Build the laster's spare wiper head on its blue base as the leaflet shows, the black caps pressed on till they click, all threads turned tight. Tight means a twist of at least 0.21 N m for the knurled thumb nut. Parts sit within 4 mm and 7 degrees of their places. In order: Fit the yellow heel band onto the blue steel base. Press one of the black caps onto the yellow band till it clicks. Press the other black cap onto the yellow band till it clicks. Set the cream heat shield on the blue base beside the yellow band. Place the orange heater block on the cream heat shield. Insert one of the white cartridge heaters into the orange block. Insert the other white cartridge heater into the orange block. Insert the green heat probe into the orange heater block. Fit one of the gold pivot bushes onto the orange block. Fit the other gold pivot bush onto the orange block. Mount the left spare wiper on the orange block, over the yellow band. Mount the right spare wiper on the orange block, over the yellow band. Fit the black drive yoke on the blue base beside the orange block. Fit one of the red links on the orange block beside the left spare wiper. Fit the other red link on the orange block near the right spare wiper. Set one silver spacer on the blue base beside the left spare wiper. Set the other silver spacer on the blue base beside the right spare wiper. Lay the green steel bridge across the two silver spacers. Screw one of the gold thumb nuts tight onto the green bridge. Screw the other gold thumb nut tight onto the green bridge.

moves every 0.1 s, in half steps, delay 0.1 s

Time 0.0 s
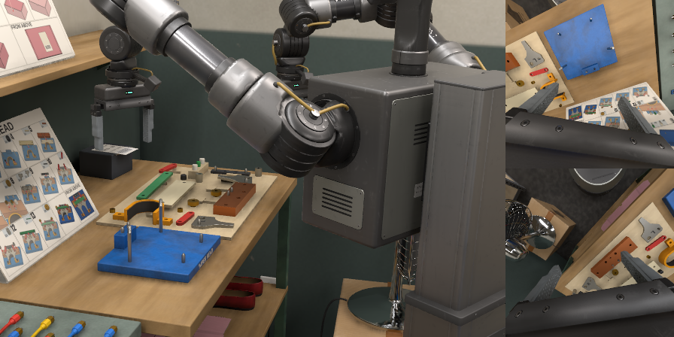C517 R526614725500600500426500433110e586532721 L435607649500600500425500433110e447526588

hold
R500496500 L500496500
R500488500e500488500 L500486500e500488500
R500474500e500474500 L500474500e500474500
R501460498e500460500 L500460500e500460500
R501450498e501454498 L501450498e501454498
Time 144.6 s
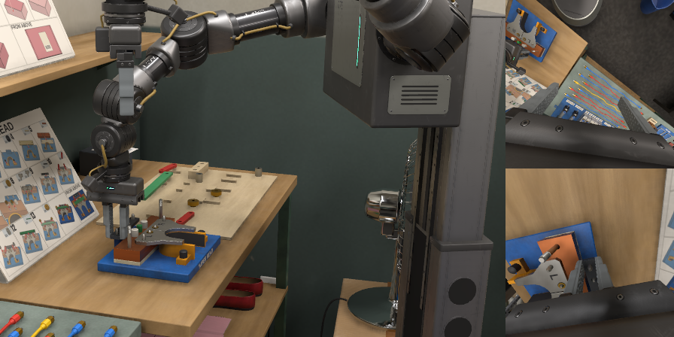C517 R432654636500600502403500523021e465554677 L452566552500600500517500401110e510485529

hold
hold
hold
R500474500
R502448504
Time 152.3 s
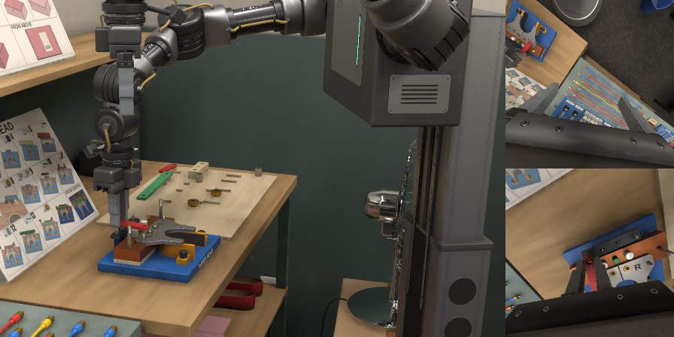C517 R433647636500600500543500590018e462550683 L452566552500600500517500401110e510484529

R500512500
R500512500
R500512500
R500510500
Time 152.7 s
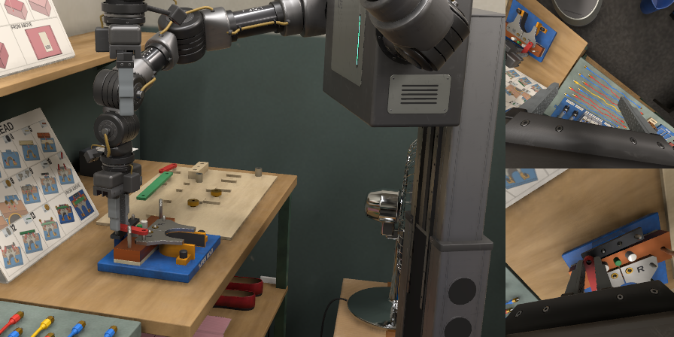C517 R433649636500600500544500590018e463552682 L452566552500600500517500401110e510484529

R502510501
R502510501
R500512500
R500508500
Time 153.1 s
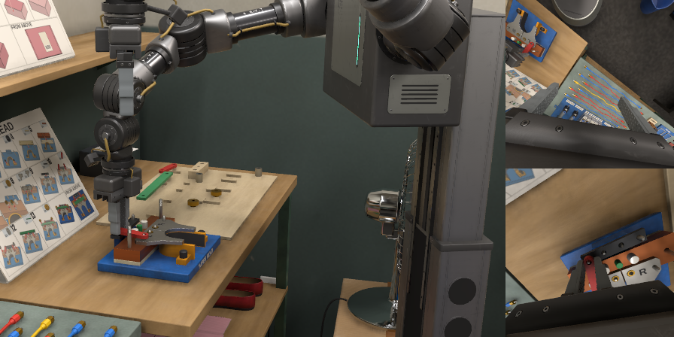C517 R433652636500600500544500590018e463553681 L452566552500600500517500401110e510484529

hold
hold
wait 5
R500500500500500500510
R500500500500500500509
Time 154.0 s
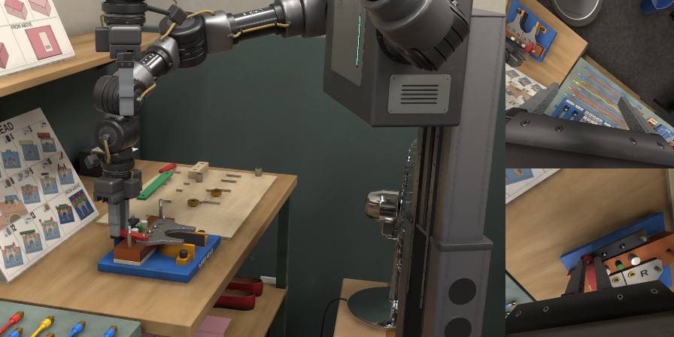C517 R433652636500600500544500590018e464554681 L452566552500600500517500401110e510484529

hold
hold
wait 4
R501472506500506500500
R501448517500514500500
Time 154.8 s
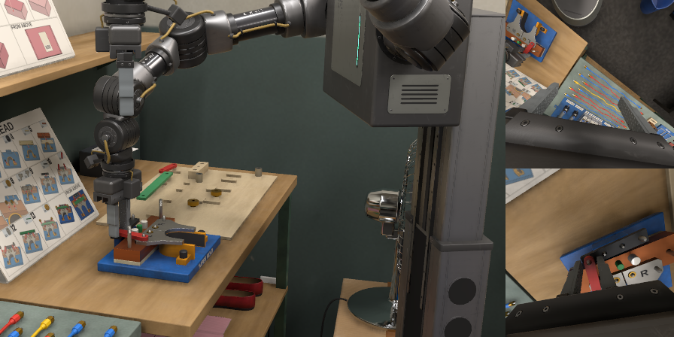C517 R433652636500600500544500590027e464554681 L452566552500600500517500401110e510484529

R501444558500528500500
R505464600500542500500
R506484632500556500500
R507500642499564502540
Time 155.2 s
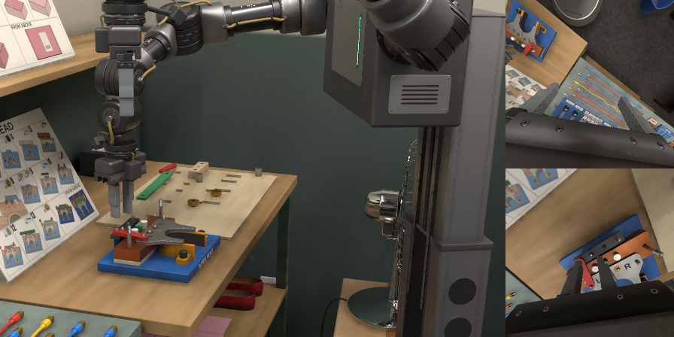C517 R434643646499600500559500581027e460549695 L452566551500600500517500401110e510484529

R507508642501568503540
R506508639501572503540e520504629
R506508639499576502540
R507510642499580502540
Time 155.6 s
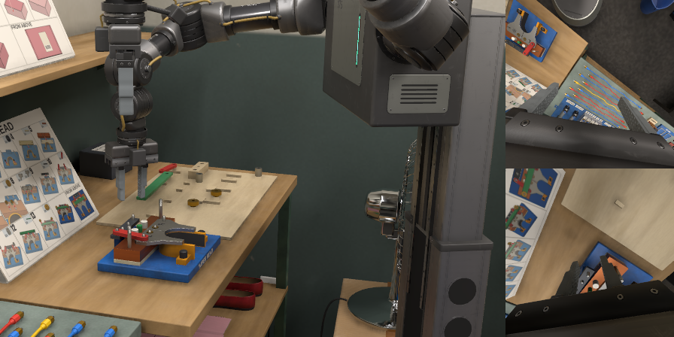C517 R435644674497600500588502547046e462551722 L452566552500600500516500401110e510484529

R508510640499582502540
R508508640499584502529
R507508637498584503500
R505508636498582503500
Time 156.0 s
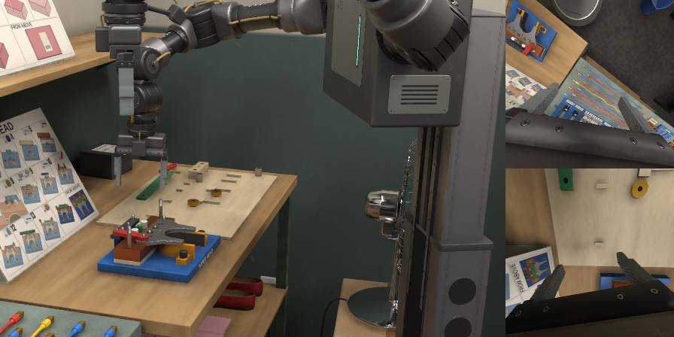C517 R436646701496600501600504492103e471552746 L452566552500600500517500401110e510485529

R506508635497582505500e560496588
R506506635496584507500
R508506636495584508500
R506506639495582508500
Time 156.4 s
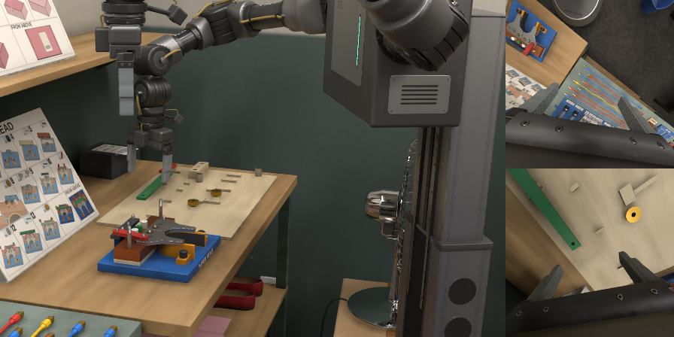C517 R438647728494600502579506439103e483552764 L452566552500600500517500401110e510485529

R505508641495580508500
R506508639494580506500
R506508639494576506500
R506508639493574507500e547492535
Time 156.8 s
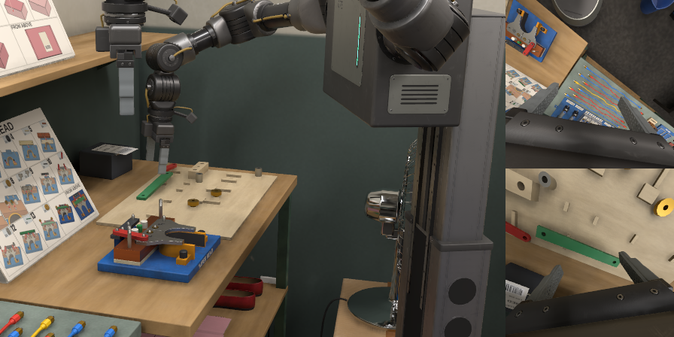C517 R439649756490599502533506406103e496552777 L452566552500600500517500401110e510485529

R506508639494568510500
R508510640494564510500
R507516630494556506500
R507526616493548500500
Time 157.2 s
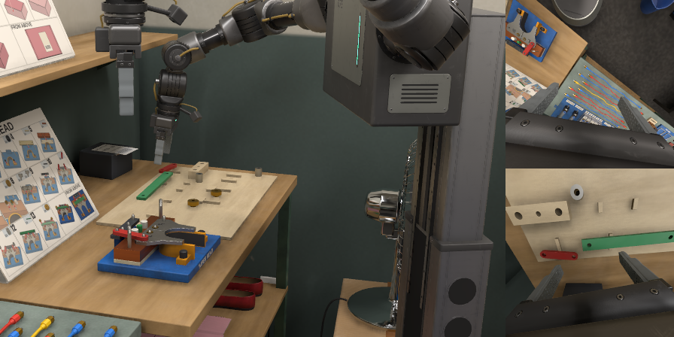C517 R440651784486599503485501401103e504552782 L452566552500600500517500401110e510484529

R501540572494532494500
R501546536496520491500
R497534508
hold
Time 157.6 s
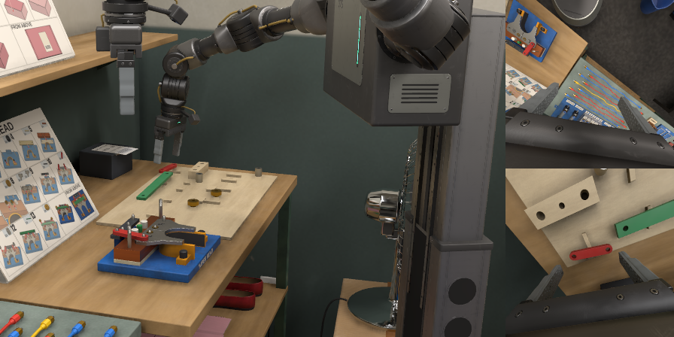C517 R441658801489599502461497408103e498558777 L452566552500600500517500401110e510484529

R501502498
hold
hold
hold
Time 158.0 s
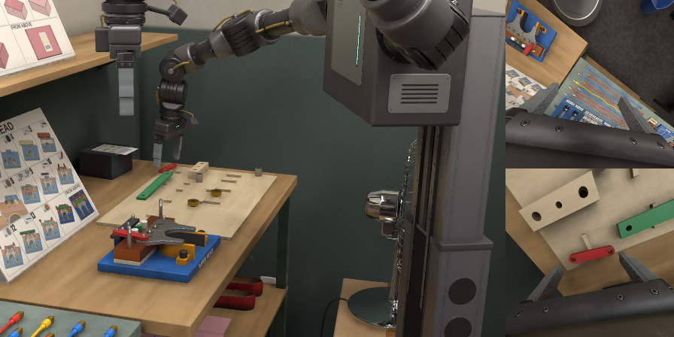C517 R441659801490599502460498408103e496560775 L452566552500600500517500401110e510484529

hold
R499500497
R499498497
hold
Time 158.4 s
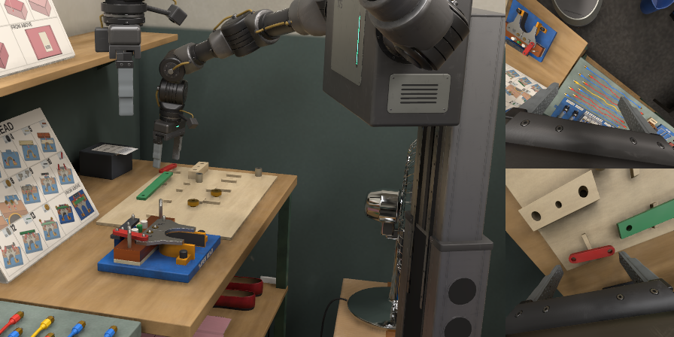C517 R441660800490599502460498408103e497560775 L452566552500600500517500401110e510484529

hold
hold
R505494492
R512486484
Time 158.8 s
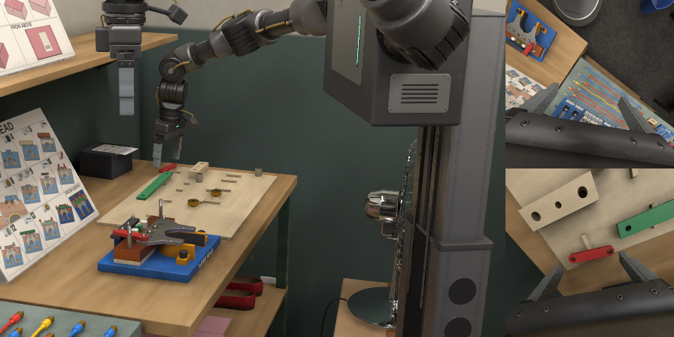C517 R441659800490599502460498408103e496560775 L452566552500600500517500401110e510484529

R511486486
hold
hold
hold
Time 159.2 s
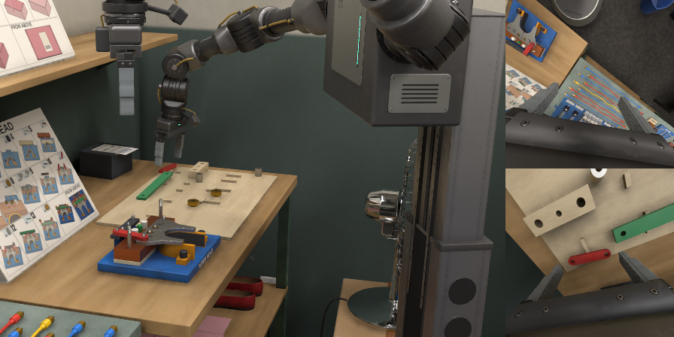C517 R443657798490599503460498408103e500558778 L452566552500600500517500401110e510484529

R500510500499500494500
R502518501498500489500
R504526500495500485500
R500526500497500486500e436538426
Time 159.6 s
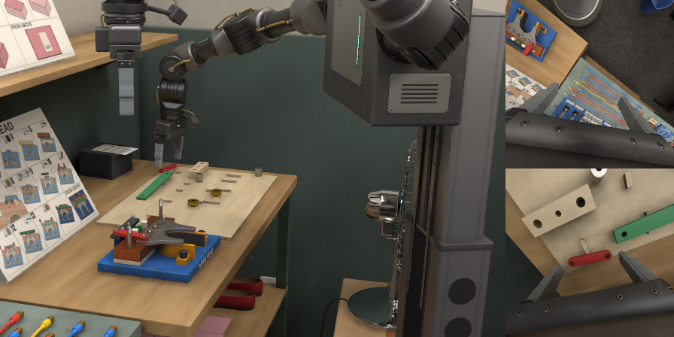C517 R443659798493600502460499408103e496560775 L452566552500600500517500401110e510484529

R498520499499500490500e449534434
R496512500e468526453
hold
hold
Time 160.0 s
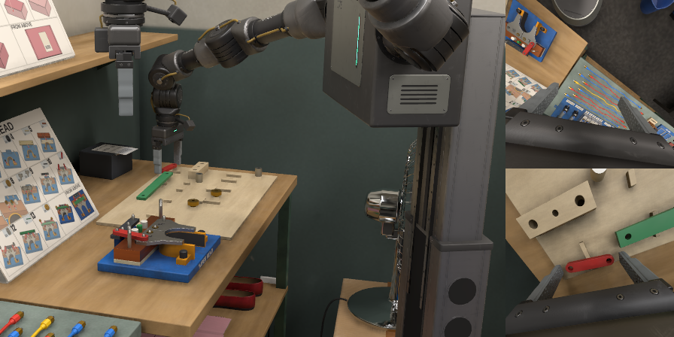C517 R442663798500600500460500408103e486566763 L452566552500600500517500401110e510484529

hold
R500500500500500500460
R500500500500500500460
R498500499500500500460
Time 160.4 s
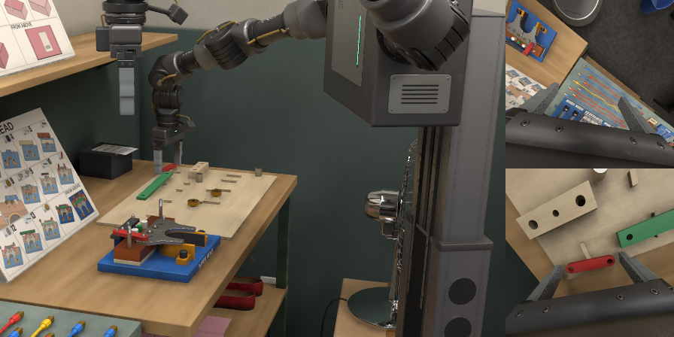C517 R443664798500600500460500408103e486567762 L452566552500600500517500401110e510484529

R500500500500500500460
R500500500500500500490
R502500501500500500490
R500500500500500500490
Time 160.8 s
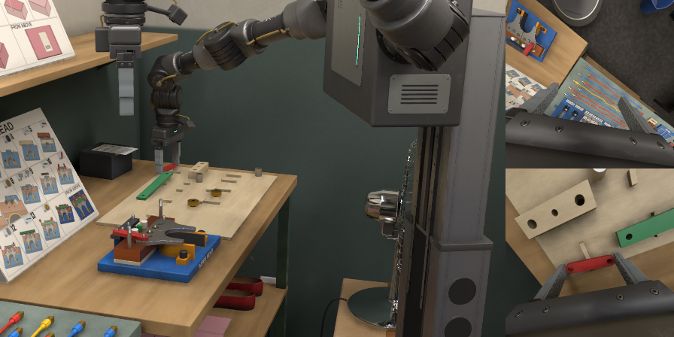C517 R442664798500600500460500408086e486567761 L452566552500600500517500401110e510484529

hold
hold
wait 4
R503500499
hold
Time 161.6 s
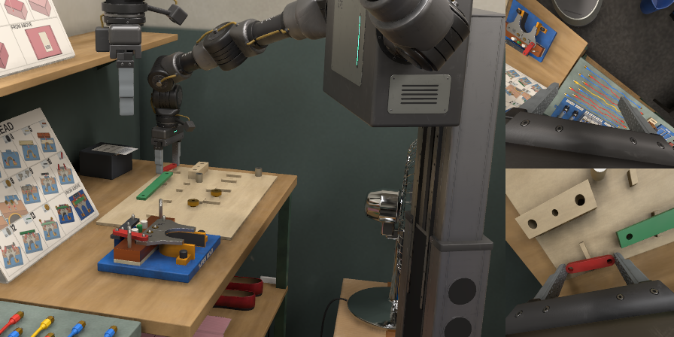C517 R442664798500600500460500408086e486567761 L452566552500600500517500401110e510484529

hold
hold
R509498496500500504500
R504476498504496512500
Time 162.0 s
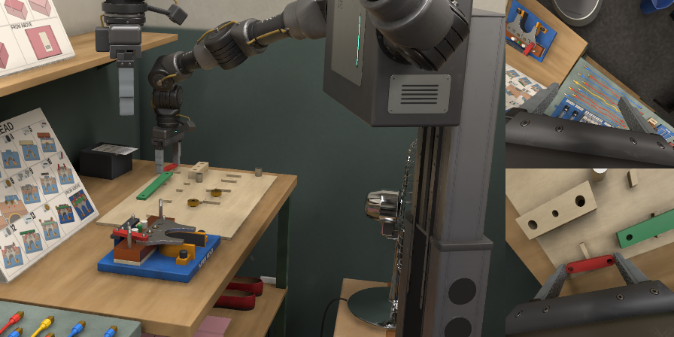C517 R443664798500600500460500408086e486567762 L452566552500600500517500401110e510484529

R497458498504494519500
R495442475504486517500
R500440436502476508500
R500448396503466502500
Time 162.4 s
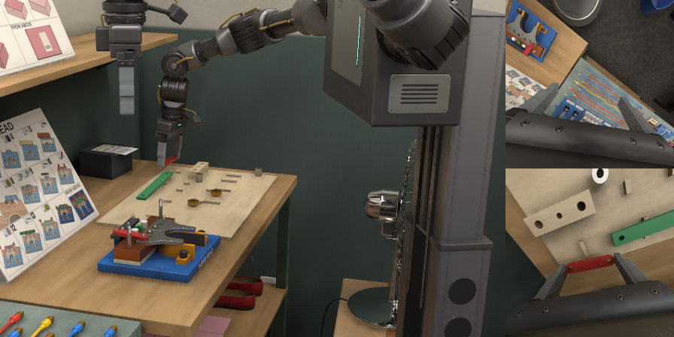C517 R443656795490599503466499406086e501559778 L452565552500600500517500401110e510484529

R501464372504460498500
R504480365503454495500e487490494
R505484363500450493500e473498483
R505486366501446491500e459500471
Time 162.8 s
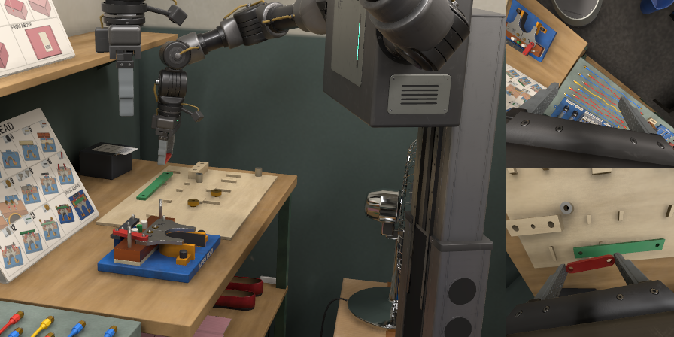C517 R443649771491600503494502400086e504554782 L452566551500600500517500401110e510484529

R505486366500446488500
R504486365500442488500
R504486360500442488500e437504446
R504486365499440490500e433490441
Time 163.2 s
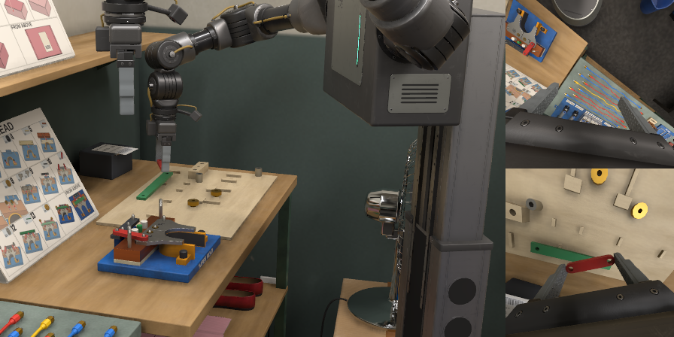C517 R444647744497600501532502405086e495555775 L452566552500600500517500401110e510484529

R505484363499440494500e429480433
R505484363499440497500e429470426
R506484364498440499500e430476417
R504482365498440499500e431470408
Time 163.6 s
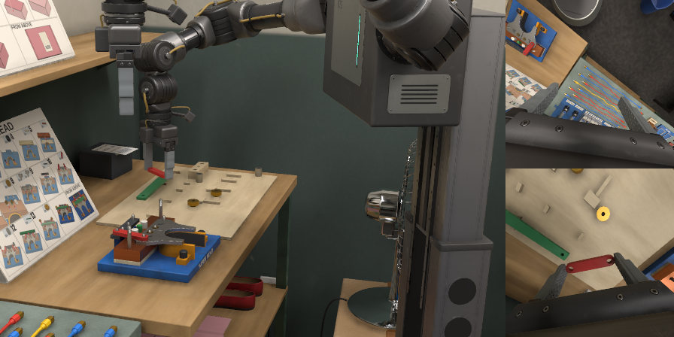C517 R445644717500600500567500426086e481552762 L452566552500600500517500401110e510484529

R504484367500444500500e437476402
R504482365500446500500
R506484364500448500500e448482388
R505484363498450499500e454476383
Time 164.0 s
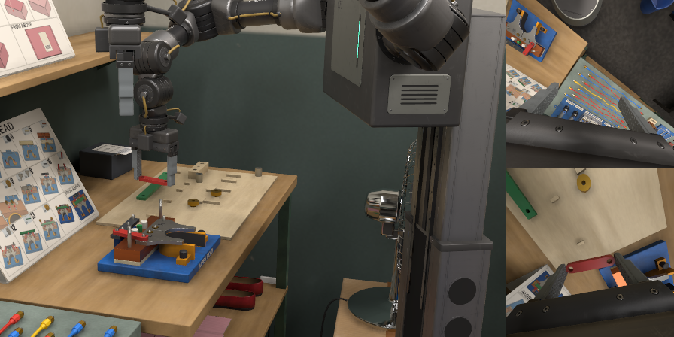C517 R445641691500600500590500457086e469548744 L452566552500600500517500401110e510484529

R504484367498454499500e460476377
R504500379500460500500e474500388
R505522396500466500500e483516397
R504540431500474500500
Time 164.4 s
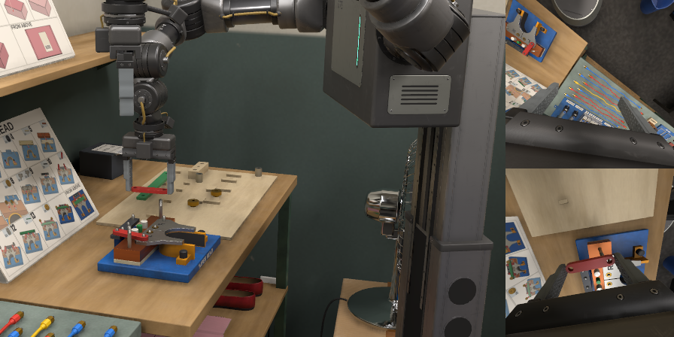C517 R446639665501600501599499486086e461544720 L452566551500600500517500401110e510485529

R500542467499484502500
R501532491
hold
hold
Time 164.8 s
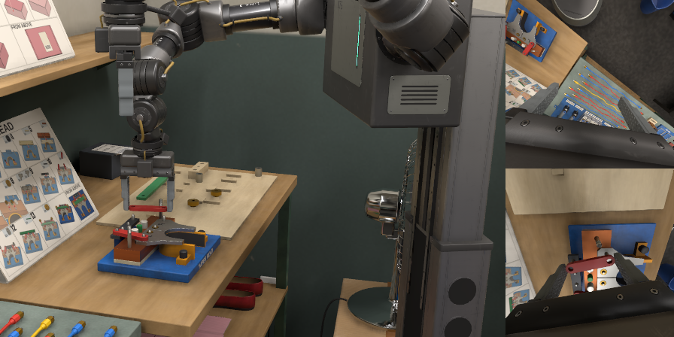C517 R446647659500600500600500496086e460549710 L452566552500600500517500401110e510485529

hold
hold
R500500500500498500500
R500504500
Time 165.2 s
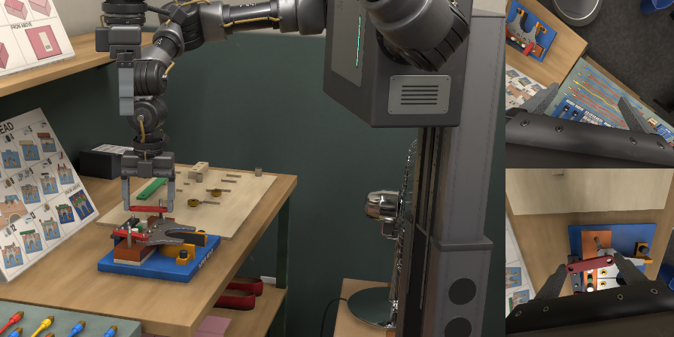C517 R446647659500600500600500496086e460550710 L452566551500600500517500401110e510485529

R500510500
R500512500
R500510500
R500510500
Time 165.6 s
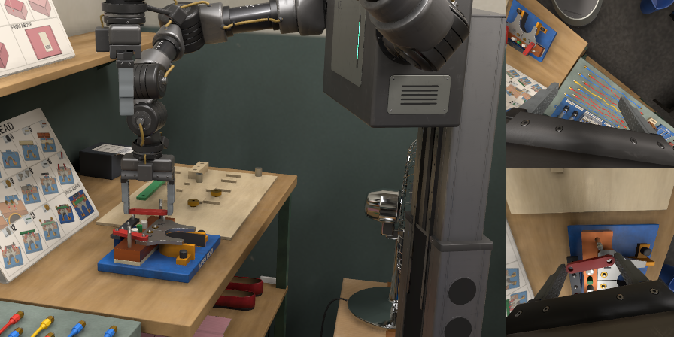C517 R446649659500600500600500497086e460551710 L452566552500600500517500401110e510485529

R500510500
R500510500
R500510500
R500512500
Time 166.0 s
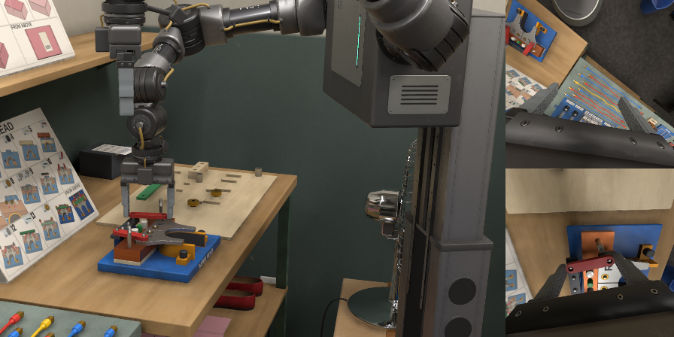C517 R446651659500600500600500497086e461552710 L452566552500600500517500401110e510485529

R500510500
hold
hold
R502500501500500500511
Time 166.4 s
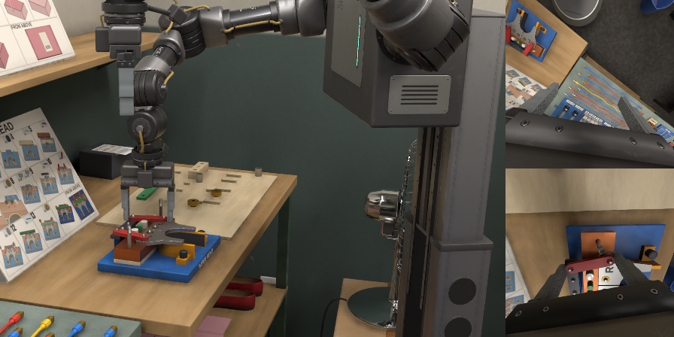C517 R446652659500600500600500497086e461553709 L452566552500600500517500401110e510485529

hold
hold
R500500500
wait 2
R500472500
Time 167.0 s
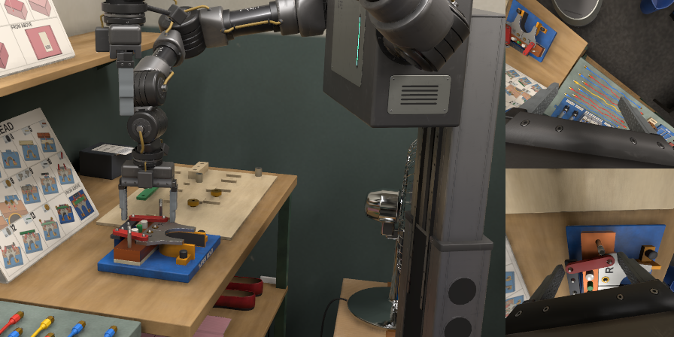C517 R446653659500600500600500497097e461553709 L452566552500600500517500401110e510485529

R502444508
R506430542
R515438581
R519464614e518466613
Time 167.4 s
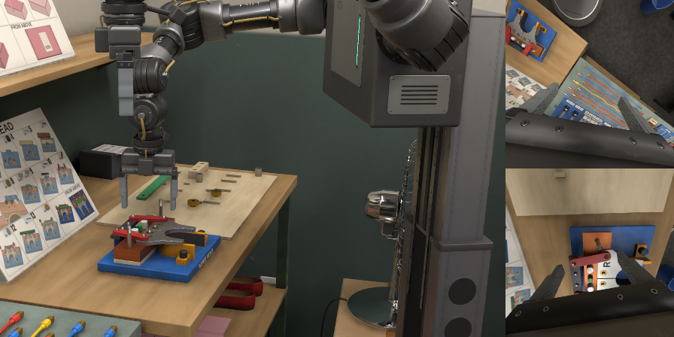C517 R447644661500600500600500497097e460548714 L452566551500600500517500401110e510485529

R522490633499500497460e531480626
R524510641499502497460e541496626
R524514641501502498460e551498628
R526514638500502500460e558498620
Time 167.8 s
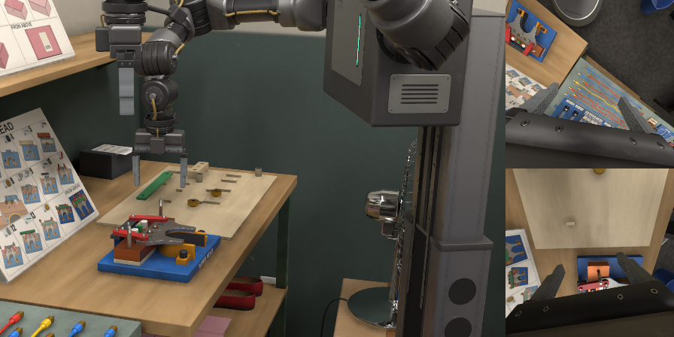C517 R451640686500600500600500496089e466544738 L452566552500600500517500401110e510484529

R525514635500502500461e565498613
R524514637e569496604
R524514637
R525514639500502500500
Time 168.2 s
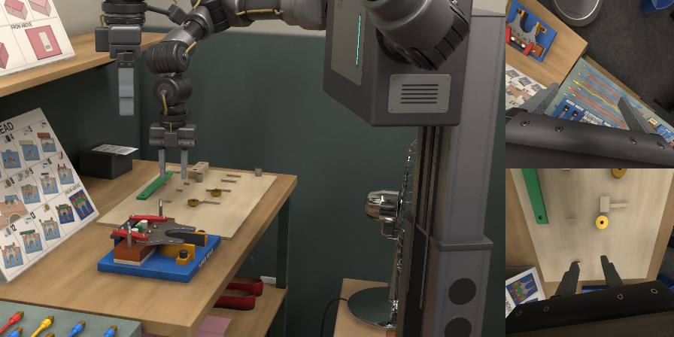C517 R456643713500600500600500495035e478543760 L452566552500600500517500401110e510484529

R525514639
R524514637
R525514639502502501500
R524514637e577494554
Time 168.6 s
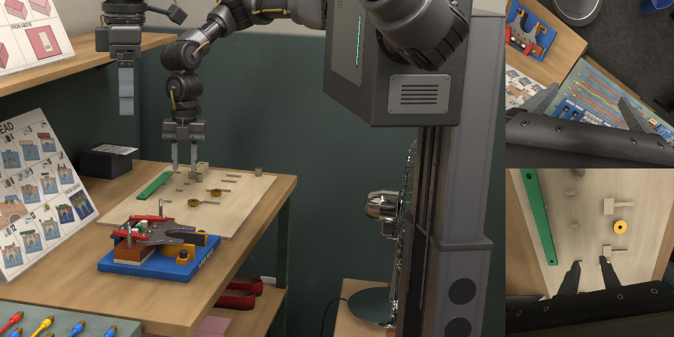C517 R460646740501600499600499494036e495543778 L452566552500600500517500401110e510484529

R524514637e571494545
R522524626e553498532
R519534607500502500500
R512544570
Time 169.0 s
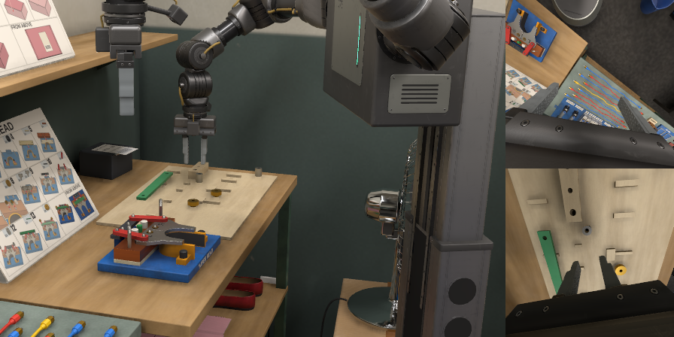C517 R465649767500600500600500493036e509542787 L452566552500600500517500401110e510485529

R505546534
R500532507
hold
R501502498
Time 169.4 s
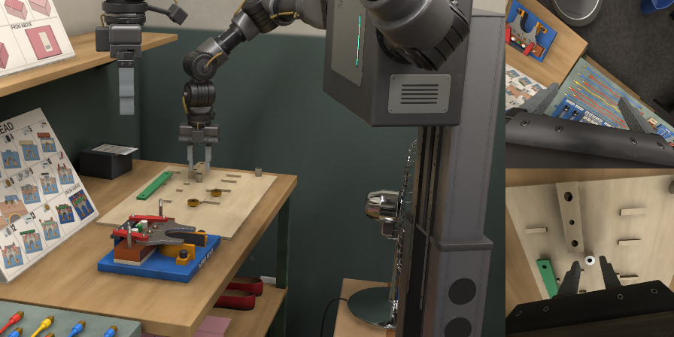C517 R467658776501600499600499493036e510545787 L452566552500600500517500401110e510484529

hold
hold
R499512502
R500526500
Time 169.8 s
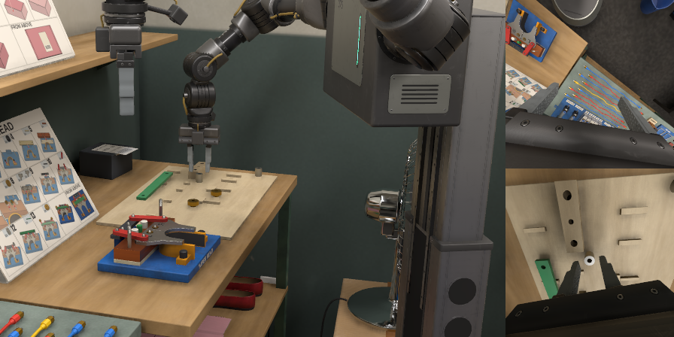C517 R467658776500600500600500493036e510545787 L452566552500600500517500401110e510484529

R500530500
R503522499
R500512500
hold
